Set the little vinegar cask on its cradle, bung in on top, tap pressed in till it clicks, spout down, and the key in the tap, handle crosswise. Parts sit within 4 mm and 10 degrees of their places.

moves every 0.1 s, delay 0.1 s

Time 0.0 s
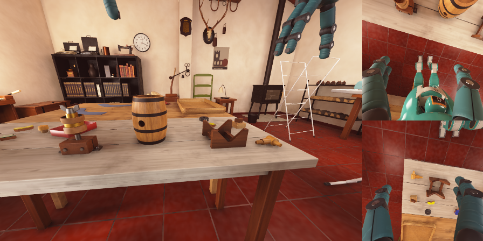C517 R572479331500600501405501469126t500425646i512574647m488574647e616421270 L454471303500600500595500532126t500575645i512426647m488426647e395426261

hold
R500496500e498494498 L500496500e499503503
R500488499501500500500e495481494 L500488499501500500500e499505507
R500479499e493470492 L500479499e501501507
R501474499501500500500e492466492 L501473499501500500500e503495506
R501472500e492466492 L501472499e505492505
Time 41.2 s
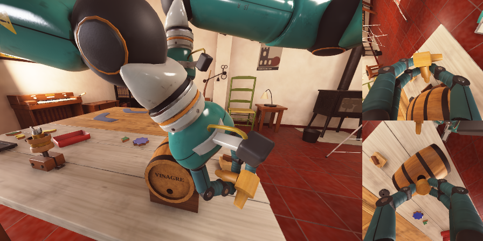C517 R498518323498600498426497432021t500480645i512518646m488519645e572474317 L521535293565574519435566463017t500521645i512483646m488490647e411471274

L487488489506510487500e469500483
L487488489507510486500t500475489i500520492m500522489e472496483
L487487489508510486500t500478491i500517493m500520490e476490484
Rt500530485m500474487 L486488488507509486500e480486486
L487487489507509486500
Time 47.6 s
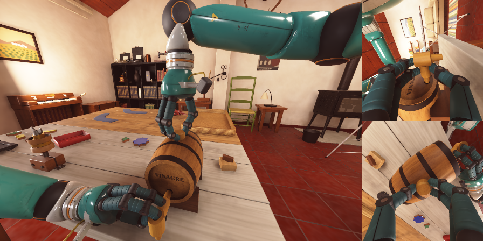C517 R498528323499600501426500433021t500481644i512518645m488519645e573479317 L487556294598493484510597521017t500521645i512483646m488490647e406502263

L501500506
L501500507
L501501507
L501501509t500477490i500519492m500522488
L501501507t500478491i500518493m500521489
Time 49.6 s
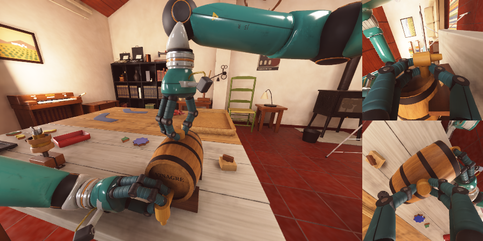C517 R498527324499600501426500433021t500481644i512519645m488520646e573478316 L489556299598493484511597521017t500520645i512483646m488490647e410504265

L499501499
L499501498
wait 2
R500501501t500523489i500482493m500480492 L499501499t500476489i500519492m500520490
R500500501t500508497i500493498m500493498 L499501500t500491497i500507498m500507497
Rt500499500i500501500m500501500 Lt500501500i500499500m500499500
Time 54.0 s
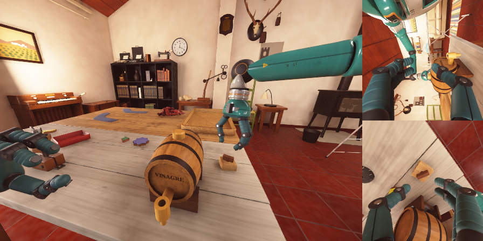C517 R542548347490599488555496417049t500466645i512532647m488533646e603483303 L451529289599494490508598517036t500527646i512474646m488474647e380475248

hold
hold
R499503499501496500500
R498506497501491499500
R497510496501490499500
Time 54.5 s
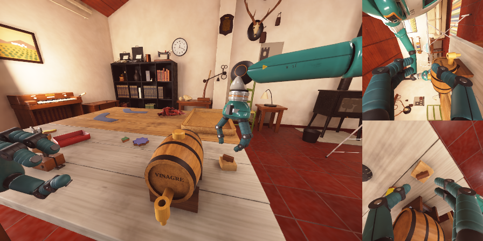C517 R542549347491599489561497421049t500466645i512532647m488533646e603484304 L451529289599494490508598517036t500527646i512474646m488474647e380476248

R498511497501492500500
R499512498500495500500
R499512499500497500500
R500513499
R500513499t500504500i500495500m500496500
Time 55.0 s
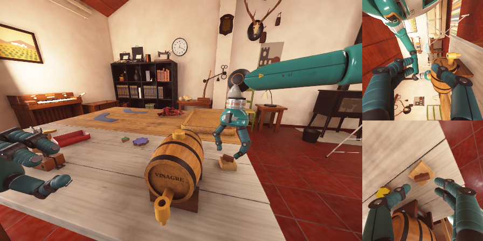C517 R541555346492599488568497426049t500466645i512532647m488533646e602486304 L451529289599494490508598517036t500527646i512474646m488474647e380476248

R500512500t500505500m500495500
R500512500t500505500i500495500
Rt500505500i500495500m500495500
R500502500t500505500i500495500m500495500
Rt500505500i500495500
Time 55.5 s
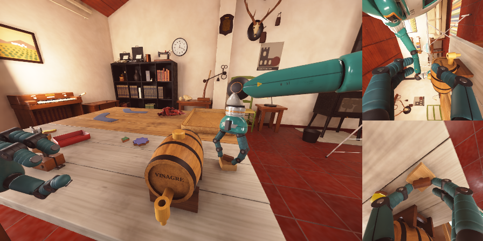C517 R541560346492599488568497426037t500472645i512526647m488527646e601489303 L451529289599494490508598517036t500527646i512474646m488474647e380476248

Rt500501500i500499500m500496500
Rt500499500m500496501
Rm500496500
Rm500495500
Rm500494500
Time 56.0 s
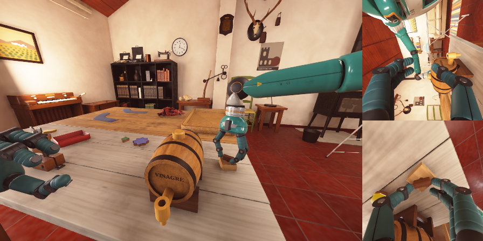C517 R541560346492599489568497426033t500472646i512525647m488521647e601489303 L451529289599494490508598517036t500527646i512474646m488474647e380476248

hold
Rm500495500
Rm500494500
Rm500494500
Rm500495500
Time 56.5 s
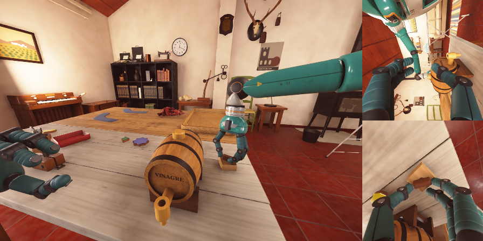C517 R541560346492599489568497426030t500472646i512525647m488514647e601489303 L451529289599494490508598517036t500527646i512474646m488474647e380476248

Rm500494500
Rm500494500
Rm500494500
Rt500505499i500495499m500498499
Rt500510497i500492498m500496497
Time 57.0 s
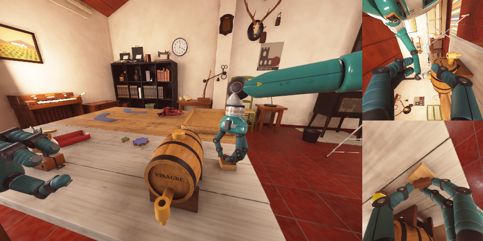C517 R541560346492599489568497426026t500472646i512525647m488506647e601489303 L451529289599494490508598517036t500527646i512474646m488474647e380476248

Rt500514496i500489497m500494496
Ri500488496
R500498500t500512497i500486496m500495498
R500488500
R500476501t500510497i500485496
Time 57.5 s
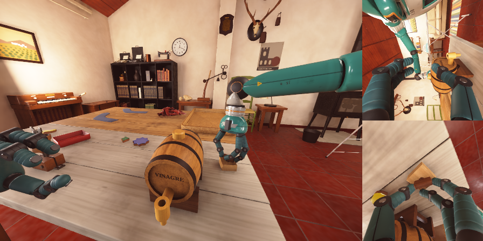C517 R541558346492599489568497426018t500477645i512526647m488499643e601488303 L451529289599494490508598517036t500527646i512474646m488474647e380476248

R500469500
R499467498499499499500
R495464491499497497500
R489463481499494496500
R481467470498493496500
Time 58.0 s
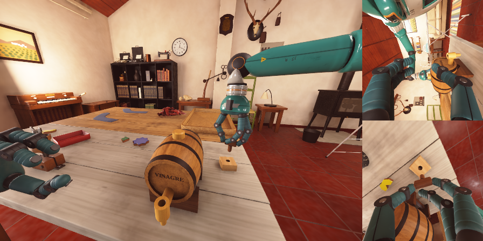C517 R540541343495599488570495429018t500477645i512526647m488498643e602481304 L451529289599494490508598517036t500527646i512474646m488474647e380476248

R476472463498494496500
R472477460499495496500
R469482458499495497500e483495510
R468486457498495498500
R468488458498495499500
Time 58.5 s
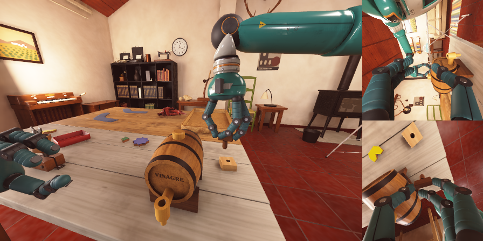C517 R526529322503599487577489437018t500477645i512526647m488498643e596477308 L451529289599494490508598517036t500527646i512474646m488474647e380476248

R467490457499496499500
R467492458499496499500
R466494458499496500500
R465497458499496500500
R465500458499495500500
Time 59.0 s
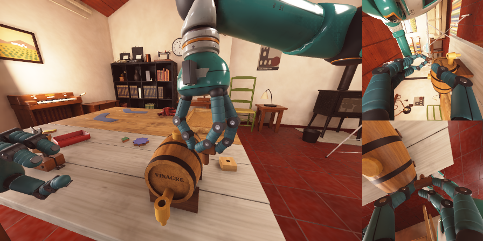C517 R507524299506599486581487443018t500477645i512526647m488498643e580479315 L451529289599494490508598517036t500527646i512474646m488474647e380476248

R464505460499495501500e455500506
R464513467500495503500e459497504
R467520476500494503500e465505500
R478523490500495503500
R490520503500496503500
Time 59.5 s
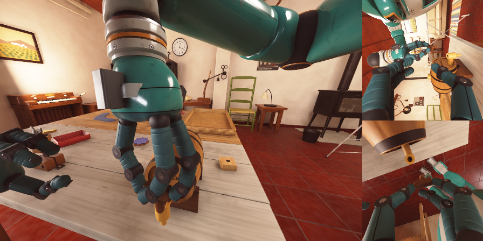C517 R489531282505599486587489452018t500477645i512526647m488498643e556481317 L451529289599494490508598517036t500527646i512474646m488474647e380476248

R498513506
hold
R500501500500500501500
R500500500
hold
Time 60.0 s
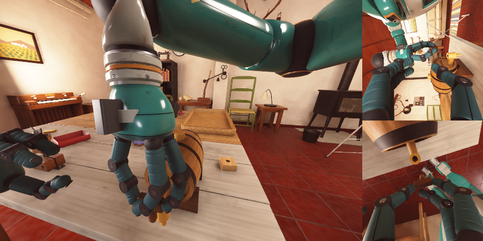C517 R487535283503599486588491454018t500477645i512526647m488498643e556484317 L451529289599494490508598517036t500527646i512474646m488474647e380476248

R500500502
R500501504
R501502505
R501502505
R500502505
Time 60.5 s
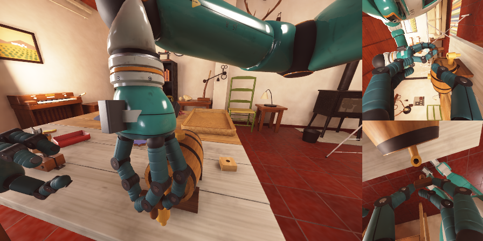C517 R488536285503599486588491454018t500477645i512526647m488498643e557485317 L451529289599494490508598517036t500527646i512474646m488474647e380476248

R500502506i500484495
R501502506500501499500
R501502505
R501502505
R500502505
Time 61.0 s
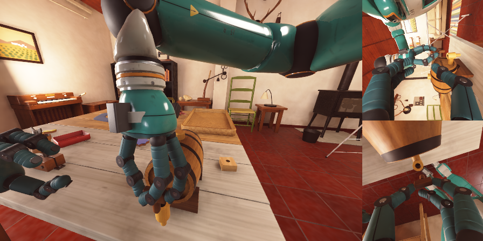C517 R488537288503599486588491453018t500477645i512526647m488498643e557485317 L451529289599494490508598517036t500527646i512474646m488474647e380476248

R500501505499500500500
R501502505
R501502505
R500502505
R500502505
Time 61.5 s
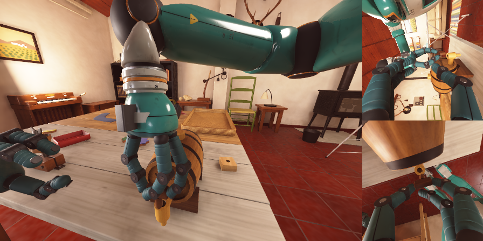C517 R488538291503599485588490453018t500477645i512526647m488498643e559485317 L451529289599494490508598517036t500527646i512474646m488474647e380476248

R501502505
R501502505
R500502505
R500504503500501499500
R500505501
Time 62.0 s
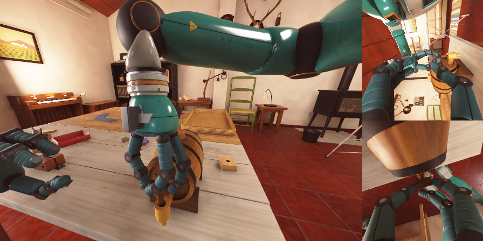C517 R488539294504599485588490453018t500477645i512526647m488498643e559485317 L451529289599494490508598517036t500527646i512474646m488474647e380476248

R500505500500500500500
R500505500
R500505500
R500505500
R500505500
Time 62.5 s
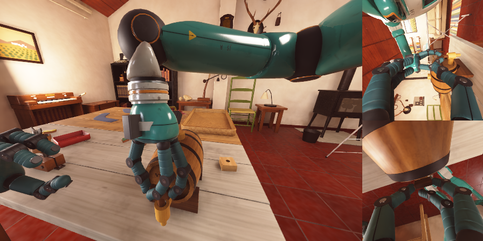C517 R488542294504599485588489453018t500477645i512526647m488498643e559487316 L451529289599494490508598517036t500527646i512474646m488474647e380476248

R500506500
R500506500
R500505500
R500505500
R500505500
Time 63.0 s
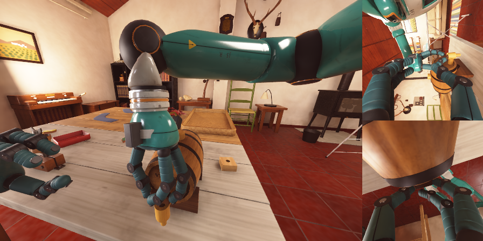C517 R489545294504599485588489453018t500477645i512526647m488498643e560488316 L451529289599494490508598517036t500527646i512474646m488474647e380476248

R500504500
R500503500
hold
R500500500
hold
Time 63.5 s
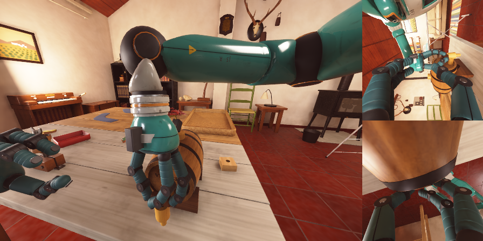C517 R489546294504599485588490453017t500477645i512526647m488498643e560489316 L451529289599494490508598517036t500527646i512474646m488474647e380476248

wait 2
Rt500509498i500483495
hold
Rt500507498i500485496
R499500500t500503499i500494499
Rt500500499i500501500
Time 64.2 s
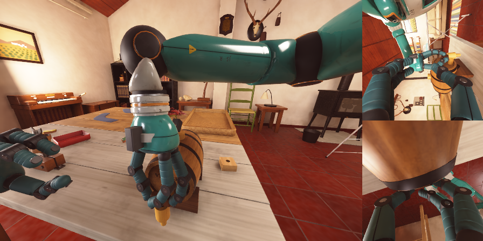C517 R489546294504599485588490453018t500477645i512526647m488498643e560489316 L451529289599494490508598517036t500527646i512474646m488474647e380476248

R500499500t500498500i500502500m500502500
Rt500497500i500503500m500504500
R500500500t500496500i500503499m500505500
Rt500490500i500509499m500520502
Ri500507499m500527503
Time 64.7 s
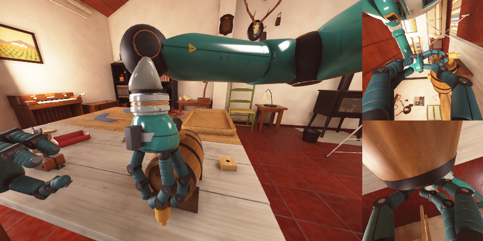C517 R489546294504599485588490453024t500474645i512529647m488501642e560489316 L451529289599494490508598517036t500527646i512474646m488474647e380476248

Rt500496500i500503500m500526503
Rt500499500i500498500m500518502
hold
R500499500
R499491501
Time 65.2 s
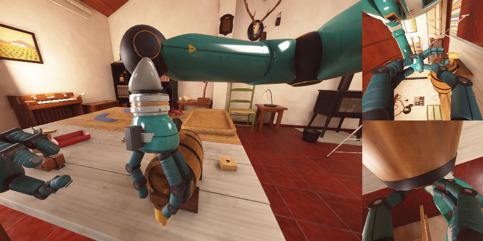C517 R489546294504599485588490453048t500467645i512533647m488530646e560489316 L451529289599494490508598517036t500527646i512474646m488474647e380476248

R499480503
R499472499500499500500
R498468492501499499500
R495467482502498499500
R491468473502498499500
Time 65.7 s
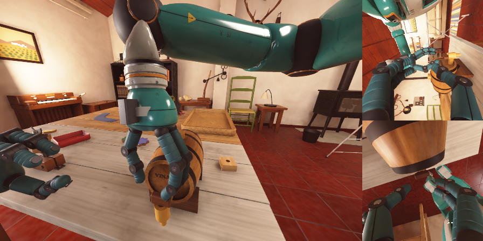C517 R488535293504599486588490453048t500467645i512533647m488531646e558483317 L451529289599494490508598517036t500527646i512474646m488474647e380476248

R491475474501498499500
R493482480
R497490489500499499500
hold
R500500499
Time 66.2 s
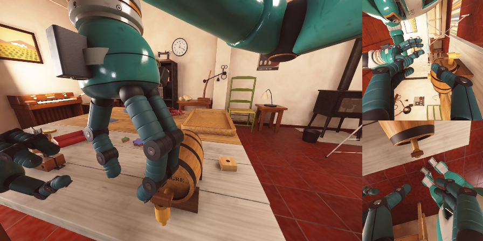C517 R484523282506599489589490456048t500467645i512533647m488531646e549477317 L451529289599494490508598517036t500527646i512474646m488474647e380476248

hold
hold
hold
hold
hold
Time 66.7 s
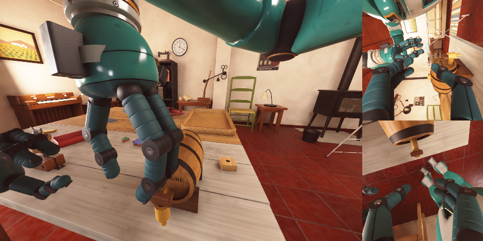C517 R484523281506599488589489456048t500467645i512533647m488531646e548477317 L451529289599494490508598517036t500527646i512474646m488474647e380476248

hold
hold
hold
hold
hold
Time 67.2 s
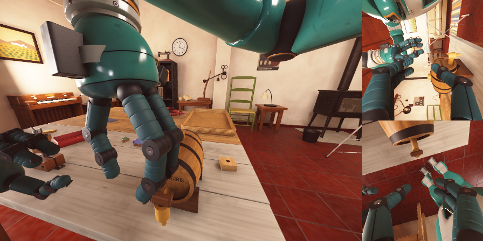C517 R484523281506599488589489456048t500467645i512533647m488531646e548477317 L451529289599494490508598517036t500527646i512474646m488474647e380476248

done
